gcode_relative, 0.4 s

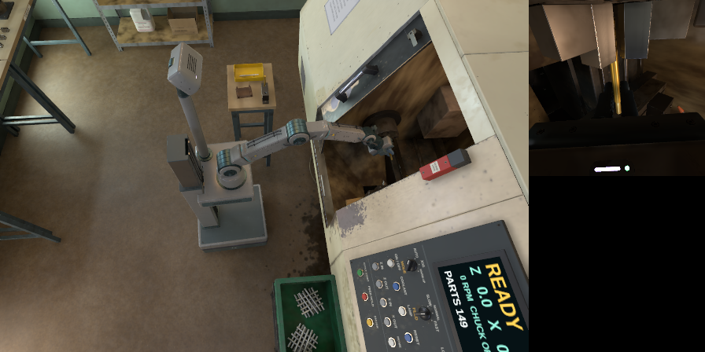R 890 -32 169, 74 -14 -66, 67 -1 74, 9. Base. Camera 128 -704 1545, 7 41 -91, 99 -13 1

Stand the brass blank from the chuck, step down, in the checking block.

G91 G1 X-10.5 Y-50.5 Z5.3 A0.0 B0.0 C0.0 S0.0
